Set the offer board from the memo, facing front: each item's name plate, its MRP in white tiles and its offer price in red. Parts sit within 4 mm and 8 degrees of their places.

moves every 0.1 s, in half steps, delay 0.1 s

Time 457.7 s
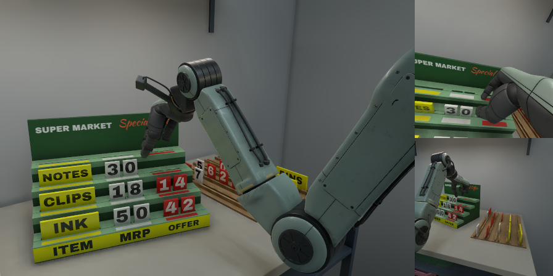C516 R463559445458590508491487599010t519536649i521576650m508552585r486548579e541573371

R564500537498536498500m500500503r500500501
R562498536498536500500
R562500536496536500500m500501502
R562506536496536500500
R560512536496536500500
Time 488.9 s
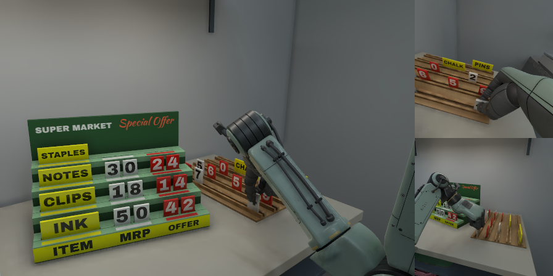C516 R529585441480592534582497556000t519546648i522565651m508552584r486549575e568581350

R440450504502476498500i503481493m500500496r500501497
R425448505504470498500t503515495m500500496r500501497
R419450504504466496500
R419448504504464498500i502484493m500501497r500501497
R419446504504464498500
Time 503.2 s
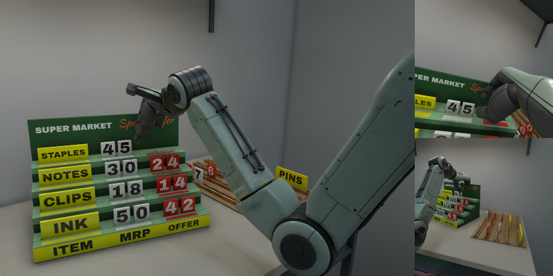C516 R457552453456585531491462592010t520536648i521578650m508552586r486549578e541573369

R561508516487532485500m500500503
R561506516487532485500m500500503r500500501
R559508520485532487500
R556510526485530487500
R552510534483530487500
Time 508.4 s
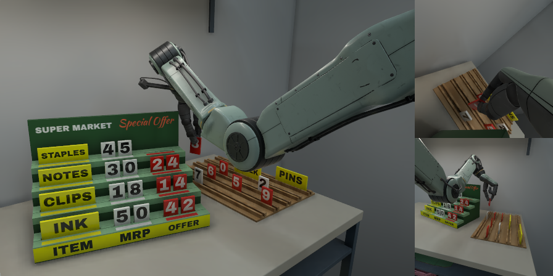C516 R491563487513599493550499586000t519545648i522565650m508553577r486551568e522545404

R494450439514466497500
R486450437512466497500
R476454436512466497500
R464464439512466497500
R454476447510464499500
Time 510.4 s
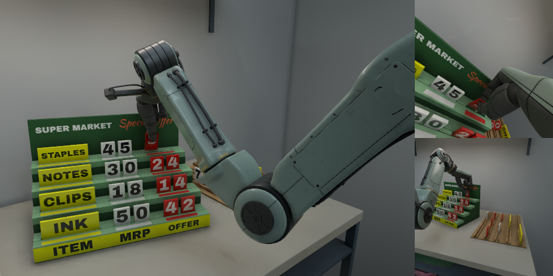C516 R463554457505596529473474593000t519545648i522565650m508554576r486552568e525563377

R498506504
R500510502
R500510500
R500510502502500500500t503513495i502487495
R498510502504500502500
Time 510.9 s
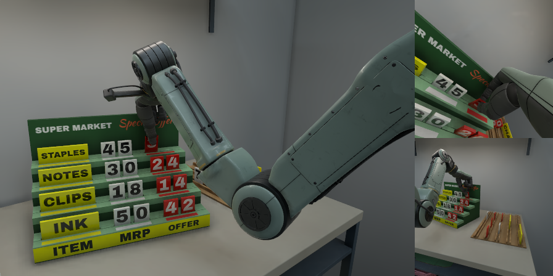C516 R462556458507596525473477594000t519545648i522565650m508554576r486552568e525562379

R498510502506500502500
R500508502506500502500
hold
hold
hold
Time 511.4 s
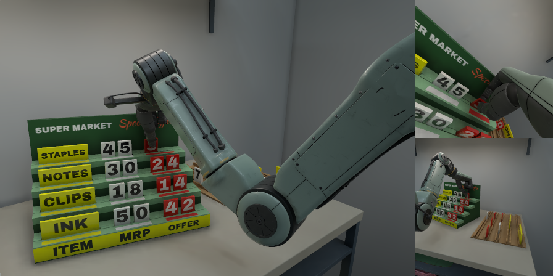C516 R462558458505596529473474593000t519546647i522565650m508554576r486552568e527564377

hold
hold
R500500498512500505500t502507498i501493498
R502502496523500510500t500501500i500499500
R504502494527500512500t500499500i500500499
R502502494527500512500i500500499
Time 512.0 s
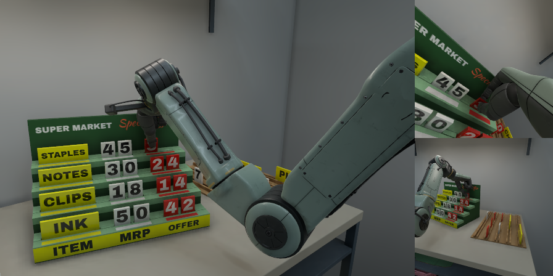C516 R462558458501592539475463589000t519545648i522566650m508554576r486552568e530567373

R500500496519500509500t501499500
R500496498512500505500t501499500i500501500
R500488500t501496500i500504500
R502480500t501491500i499510500m500498504r500498505
R512474499498504502500m500499504r500499506
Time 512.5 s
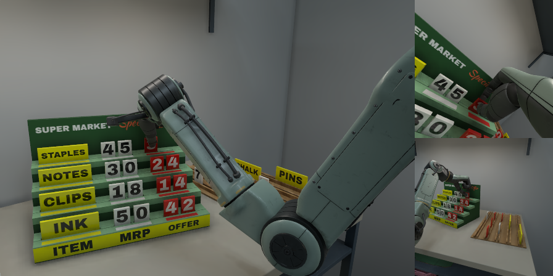C516 R462556458496586550477450584002t519541648i522569650m508554576r486552568e536571368

R524474496494510504500t500496501m500499509r500499506
R542488495490518505500t500500501m500501506r500499506
R561506494487524507500m500500504r500499505
R573518493485528511500m499500503r500499504
R577520491485530511500m499500503
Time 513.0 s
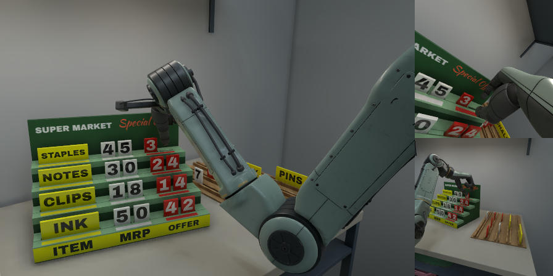C516 R474554456498590544493456590011t520535649i521577650m508553585r486549578e535571369

R575520491485532511500
R575522491487532513500m500500502
R575522491489532515500m500500502
R575522491489532515500
R575522493489532515500
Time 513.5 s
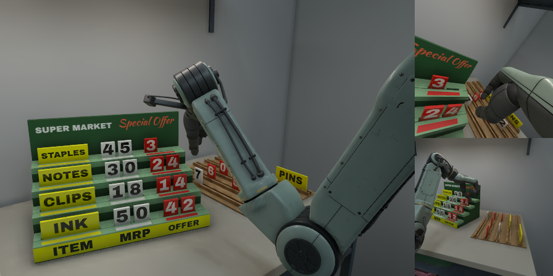C516 R494560454496594533526469592010t520536649i521577650m508553589r487549579e542574368

R575524493491534515500
R571522491493532516500
R571522491493532516500
R573522491495532516500
R573524491497532516500
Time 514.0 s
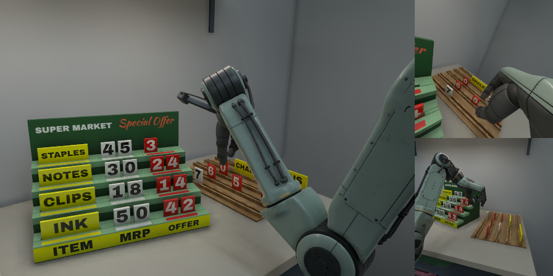C516 R514566451490595528556482581010t520536649i521577650m508553589r486549579e551577366

R575528491499532518500
R577532493499532518500
R577538495501530516500
R568544497503526516500
R546544497503518510500
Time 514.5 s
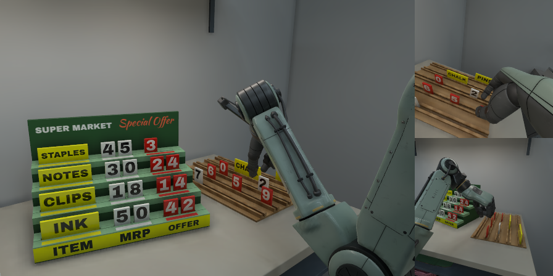C516 R535575449481593532579495561010t520536649i521577650m508553589r487549579e562580359

R524538498502510504500
R508522499
R502506500
R500500500
hold
R500502500t500502500
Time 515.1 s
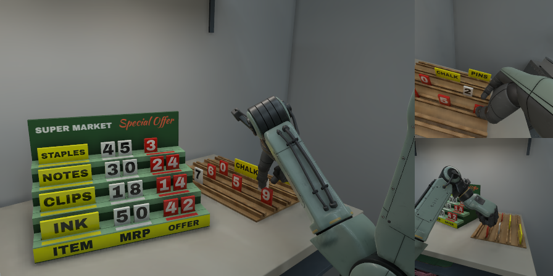C516 R540581449480592534583497555010t520536649i521577650m508553589r486549579e568581352

R500510500502500500500t500505500i500496500
R500518500t500505500
R500520500t500505500i500496500
R500520500t499505500i500496500
R500518500t499505500i500496500
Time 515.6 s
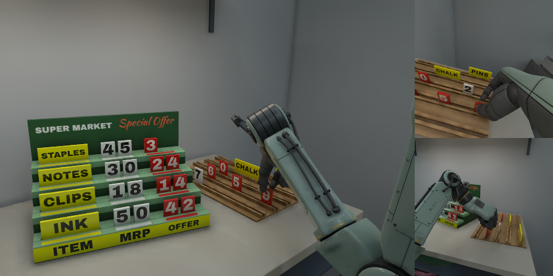C516 R540585449480592535583497555002t520542649i521573650m508553589r486549579e570581350

R500514500t500505500i501496500
R500506500t500505500i500496500
R500502500t500505500i500496500
Rt500503499i500497499
Rt501508497i501492497m500500497r500500498
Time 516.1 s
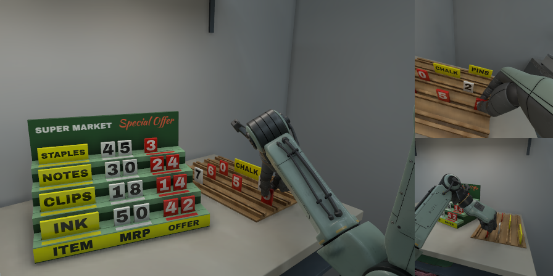C516 R540588449480592535583497555000t519547649i521569651m508553589r486549579e571581348

Rt501513495i502487495m500500496r500500496
R500498500t502515494i503486495
R496484500500498500500i503486495m500500496r500500497
R488468501502494498500m500500496r500500497
R470460506502482498500t501514495m500500496r500500497
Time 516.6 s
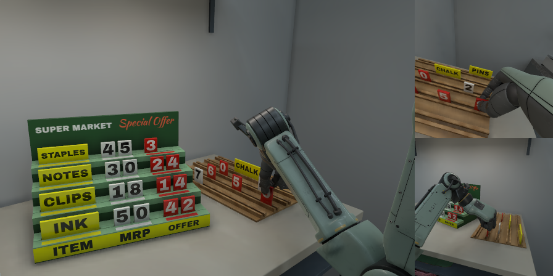C516 R539585449480591535583497556000t520549648i523568650m508553584r487549575e570581349

R451460507502472498500m500500496r500501497
R441462508504468496500m500500496r500501497
R437464510504466496500
R437462510504466498500t502514495m500500497r500501497
R439460510504466500500
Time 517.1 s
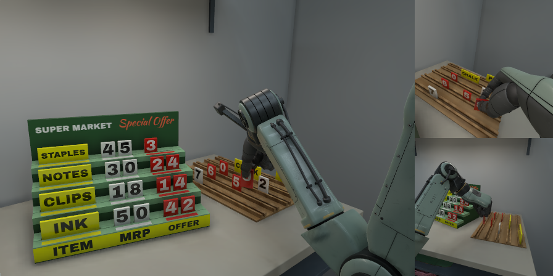C516 R524575451474591531564492577000t519549648i523568650m508553578r487550570e565581355

R437460510504464500500m500501498r500501498
R437458510506464498500
R437458510506466500500
R437458510504466500500
R437460510504464500500
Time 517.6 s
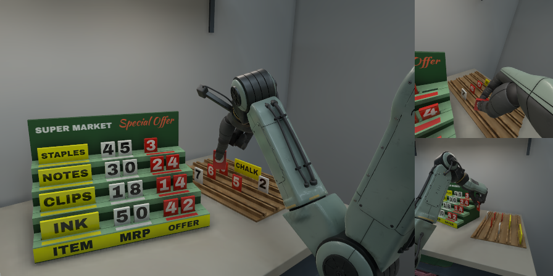C516 R506563454465590525535488593000t519549648i523568650m508554576r486551568e558579363

R437462512506464502500
R437462514506466502500
R437464516504466502500
R434470519506464502500
R434476523506466502500
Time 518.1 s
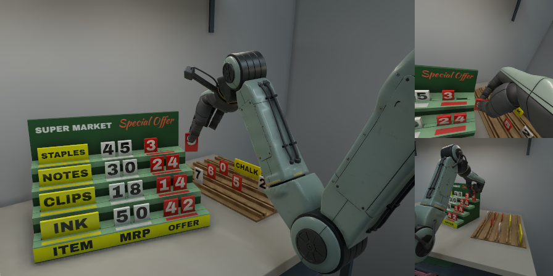C516 R488553457458589516502483599000t519549648i523568650m508554576r486551568e550575373

R440486526504470502500t503514495r500501500
R448498524504472502500
R465514518504482502500
R479524511502490502500
R492520503
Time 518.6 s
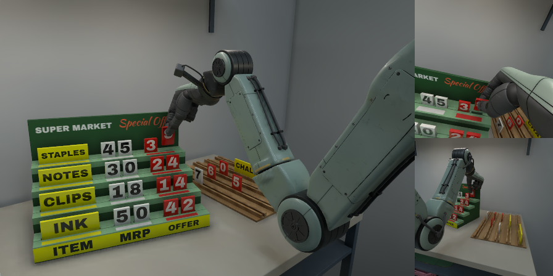C516 R474552462455589509478480595000t520549648i523568650m508554576r486552568e546571382

hold
hold
hold
hold
R500500500500500502500
R502504498498504502500
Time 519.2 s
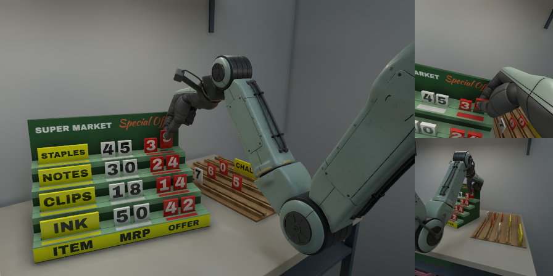C516 R473554462454588508477479595000t520549648i523568650m508554576r486552568e547571381

R502508496498506502500
R500510496
R500512498
R500512500500500502500
R500512500502500502500t504514495i501485494
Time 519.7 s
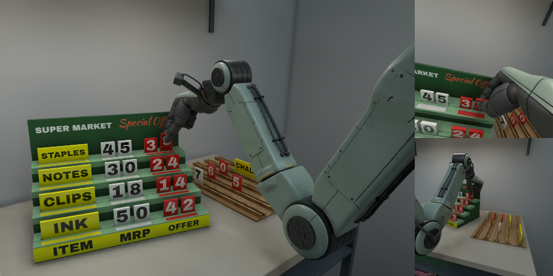C516 R473556462453588509480480596000t520549648i523568650m508554576r486552568e548572379

R500510500506500502500
R500510500506500502500
R500508500
hold
hold
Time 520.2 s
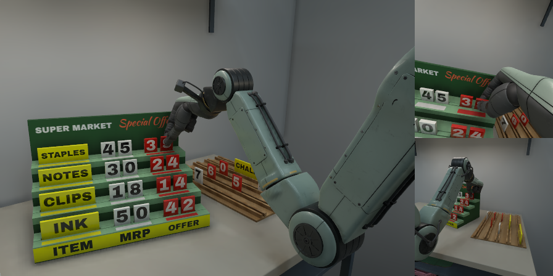C516 R473558462451587512481476595000t520548648i522568650m508554576r486552568e550574376

R500500500500500500500
hold
R500500500
hold
R500500500502500502500t503510497i502490497
R500502498514500505500t501503499i501497499
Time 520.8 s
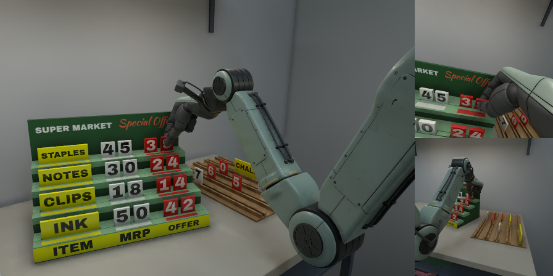C516 R473558462451587511480476595000t520548648i522568650m508554576r486552568e550574376

R502504496523502510500t500499500i500501500
R502504494527502514500
R502502494527500512500t500499500
R502500496520500507500t500499500i499500500
R500496498510500505500t500497500i499502500
